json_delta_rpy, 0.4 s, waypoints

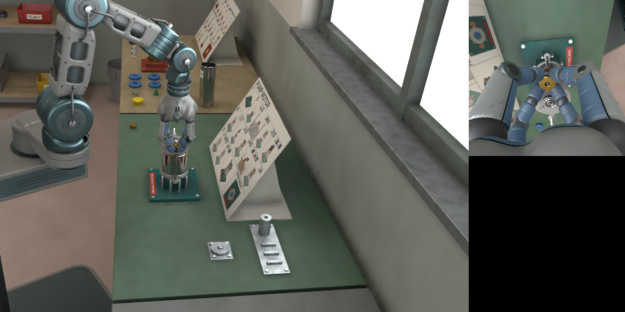R 373 -197 177, 0 0 -100, -20 98 0, 17, tips 0 -17 157, 18 0 157, 0 19 157, -18 0 157. Base. Camera -338 -1310 919, 55 66 -50, 80 -60 8

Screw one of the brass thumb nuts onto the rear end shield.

{"arm": {"position": {"x": -0.4, "y": 0.8, "z": 0.2}, "rotation": {"roll": -0.2, "pitch": 0.2, "yaw": -48.0}, "grip": 0.01, "thumb": {"thumb_x": 0.0, "thumb_y": 20.0, "thumb_z": -10.8}, "index": {"index_x": -28.4, "index_y": 0.0, "index_z": -17.6}, "middle": {"middle_x": 0.0, "middle_y": -29.5, "middle_z": -18.6}, "ring": {"ring_x": 28.9, "ring_y": 0.0, "ring_z": -18.3}}, "base": {"forward": -0.1, "left": 0.0, "turn_left": 0.1}}
